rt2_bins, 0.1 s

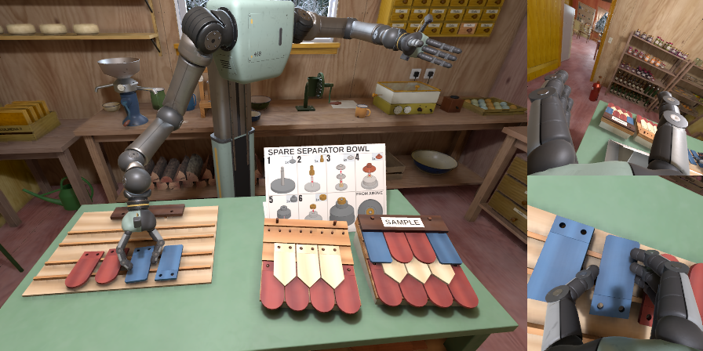R 291 -669 36, 50 -35 -79, -33 -92 20, 45, tips 0 -33 145, 23 30 146, 0 30 146, -23 35 147. L 626 264 542, 84 -54 -7, -50 -81 30, 126, tips 0 76 145, 23 -74 147, 0 -74 147, -23 -74 147. Base. Camera 902 -771 654, -60 59 -54, 70 72 0

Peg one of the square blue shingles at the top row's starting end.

0 128 128 130 128 128 128 246 128 128 128 128 128 128 128 128 128 128 127 128 128 128 128 128 128 128 0 128 128 128 128 128 128 128 128 128 128 128 128 128 128 128
